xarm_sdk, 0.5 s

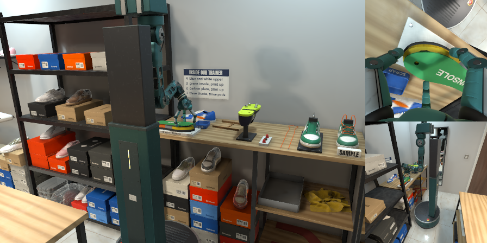R 360 -23 66, 0 0 -100, -4 100 0, 107, tips 0 -62 153, 54 31 152, -54 31 153. Base. Camera -1141 -853 559, 84 47 -27, 48 -87 -3
arm.set_servo_cartesian([360.2, -22.6, 65.6, -180.0, 0.2, -177.6])
arm.set_gripper_position(618)
arm.move_thumb(0.0, -61.7, 152.7)
arm.move_index(54.1, 31.2, 152.4)
arm.move_middle(-53.7, 31.0, 152.7)
base.move(0.0, 0.0, 0.0)

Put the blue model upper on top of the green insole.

arm.set_servo_cartesian([356.8, -22.7, 65.4, -180.0, 0.3, -177.6])
arm.move_thumb(0.0, -61.9, 152.7)
arm.move_index(54.0, 30.7, 152.4)
arm.move_middle(-53.1, 31.2, 152.8)
